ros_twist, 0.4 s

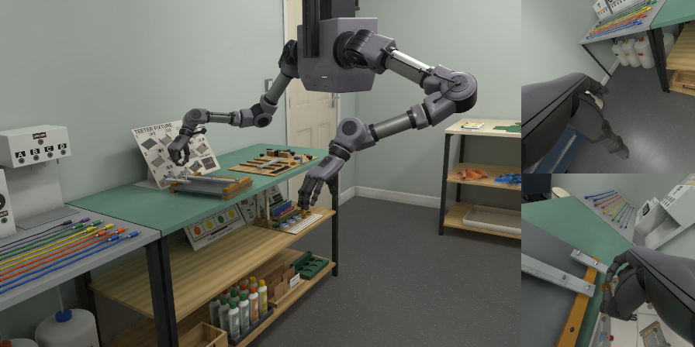R 524 -440 95, 0 1 -100, 87 50 0, 5, tips 15 31 108, 22 59 110, 5 44 63, -12 42 56, -28 40 51. L 321 390 133, 0 0 -100, -100 0 0, 96, tips 15 12 123, 26 -105 124, 5 -106 125, -16 -106 122, -40 -102 103. Base. Camera 956 1407 541, -39 -88 -26, -91 42 -4

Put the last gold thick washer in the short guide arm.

right_twist: {linear: {x: -0.016, y: 0.043, z: -0.035}, angular: {x: 0.15, y: -0.02, z: 0.00}}
right_gripper: {position: 0.000}
right_thumb: {thumb_x: 0.000, thumb_y: 0.000, thumb_z: 0.000}
right_index: {index_x: 0.000, index_y: 0.000, index_z: 0.000}
right_middle: {middle_x: 0.000, middle_y: 0.000, middle_z: 0.000}
right_ring: {ring_x: 0.000, ring_y: 0.000, ring_z: 0.000}
right_little: {little_x: 0.000, little_y: 0.000, little_z: 0.000}
left_twist: {linear: {x: 0.000, y: 0.000, z: 0.000}, angular: {x: 0.00, y: 0.00, z: 0.00}}
left_gripper: {position: 0.096}
left_thumb: {thumb_x: 0.000, thumb_y: 0.000, thumb_z: 0.000}
left_index: {index_x: 0.000, index_y: 0.000, index_z: 0.000}
left_middle: {middle_x: 0.000, middle_y: 0.000, middle_z: 0.000}
left_ring: {ring_x: 0.000, ring_y: 0.000, ring_z: 0.000}
left_little: {little_x: 0.000, little_y: 0.000, little_z: 0.000}
cmd_vel: {linear: {x: 0.000, y: 0.000}, angular: {z: 0.000}}
